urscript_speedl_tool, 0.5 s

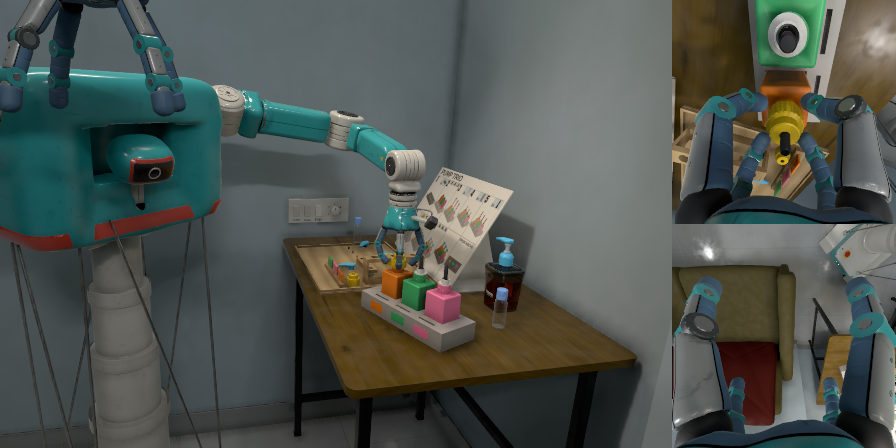R -193 6 410, 0 100 0, 54 0 84, 126, tips 0 -73 123, 72 0 123, 0 72 123, -72 0 123. L 155 347 1017, 1 100 1, -15 1 -99, 44, tips 0 29 123, 28 0 123, 0 -29 123, -29 0 123. Base. Camera 1222, 1 26 97, 100 -3 0

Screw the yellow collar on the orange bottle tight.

speedl(in_tool([0.000, 0.000, 0.000, 0.00, 0.00, 0.00]), a=5) # right
rq_move(0) # right
set_thumb([0.000, 0.000, 0.000]) # right
set_index([0.000, 0.000, 0.000]) # right
set_middle([0.000, 0.000, 0.000]) # right
set_ring([0.000, 0.000, 0.000]) # right
speedl(in_tool([-0.001, 0.000, 0.001, 0.03, -0.01, -2.07]), a=5) # left
rq_move(165) # left
set_thumb([0.000, 0.000, 0.000]) # left
set_index([0.000, 0.000, 0.000]) # left
set_middle([0.000, 0.000, 0.000]) # left
set_ring([0.000, 0.000, 0.000]) # left
set_base([0.000, 0.000, 0.000])
